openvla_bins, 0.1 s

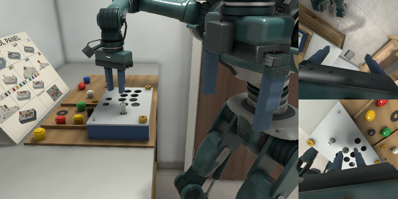R -107 -37 733, 2 91 42, -86 -20 47, 34. L 121 3 335, 1 91 42, 32 40 -86, 110. Base. Camera 401, -1 -91 -42

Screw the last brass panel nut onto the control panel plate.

116 125 144 128 102 117 80 128 128 128 128 128 128 255 128 128 128
